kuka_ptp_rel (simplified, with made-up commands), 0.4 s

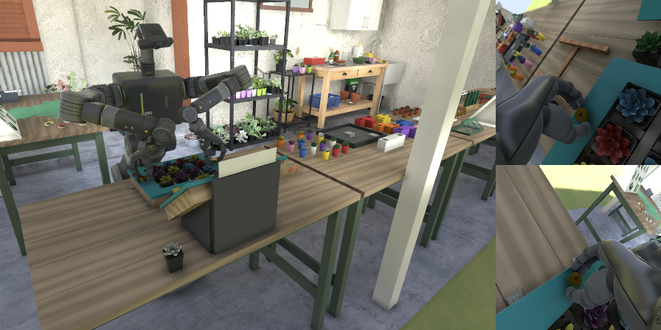R joints 105 31 -110 89 114 -108 -154, 428 -207 76, 0 1 -100, -87 -50 0, 30, tips 15 25 124, 23 70 126, 6 69 125, -10 41 66, -21 39 60. L joints 113 16 -115 112 83 -99 155, 430 106 77, 0 0 -100, -45 -89 0, 30, tips 15 -24 124, 24 -69 125, 7 -69 125, -10 -40 66, -21 -39 60. Torso joints 231. Base. Camera 1520 -559 627, -72 56 -41, 61 80 3

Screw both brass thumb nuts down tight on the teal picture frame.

R: PTP_REL {A1 -0.17, A2 0.01, A3 0.00, A4 0.04, A5 -0.13, A6 0.11, A7 0.04}
R: GRIP(29.9)
L: PTP_REL {A1 -0.03, A2 -0.09, A3 -0.10, A4 0.00, A5 -0.02, A6 0.09, A7 0.11}
L: GRIP(30.5)
